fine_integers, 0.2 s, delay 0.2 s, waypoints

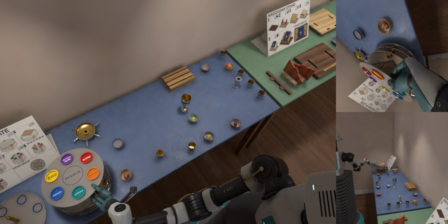R 679 -344 177, 66 -75 2, -6 -8 -100, 0, tips 14 40 124, 18 53 124, 3 52 125, -13 50 120, -27 57 109. Base. Camera 445 0 1268, -13 -51 -85, -98 22 2
67894,-34449,17743,-7713,17720,-18797,0,1360,3978,12364,1786,5343,12442,327,5225,12505,-1274,4977,11960,-2725,5712,10867,0,0,0

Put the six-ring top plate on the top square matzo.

67429,-34073,16199,-8140,20229,-16330,0,1461,7363,10507,1992,3470,11550,456,3996,11851,-1171,4760,11898,-2730,5706,10868,14,29,3
